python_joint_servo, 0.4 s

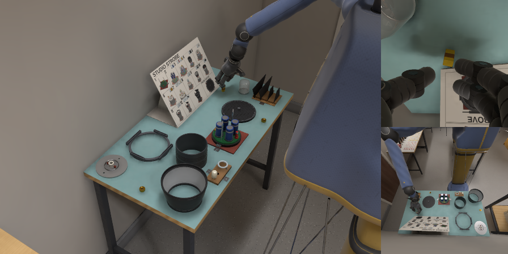R joints 78 64 -119 86 -36 -22 36, 759 -671 833, 33 -21 -92, 30 95 -11, 24, tips 0 -24 176, 15 22 178, -15 23 178. Torso joints 917. Base. Camera -36 996 2070, 40 -65 -65, -85 -52 0
arm.servo_j([1.358, 1.113, -2.070, 1.496, -0.635, -0.379, 0.626])
arm.gripper.move(0.024)
arm.move_thumb(0.000, -0.024, 0.176)
arm.move_index(0.015, 0.022, 0.178)
arm.move_middle(-0.015, 0.023, 0.178)
torso.move(0.917)
base.move(0.000, 0.000, 0.000)

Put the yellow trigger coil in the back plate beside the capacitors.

arm.servo_j([1.370, 1.134, -2.152, 1.486, -0.474, -0.272, 0.323])
arm.move_index(0.015, 0.023, 0.178)
torso.move(0.915)
